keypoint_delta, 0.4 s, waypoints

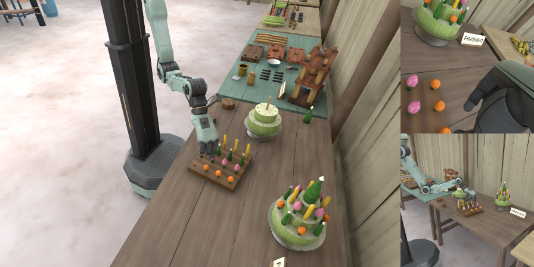R 51 687 673, 0 100 1, 31 1 -95, 19, tips 19 29 148, 20 83 150, 8 52 90, -14 49 80. Base. Camera 847, 2 66 75, 100 -2 0

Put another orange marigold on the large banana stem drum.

R495509495502501492498500500t500500500i500500499m500500500r500500499 B500500500
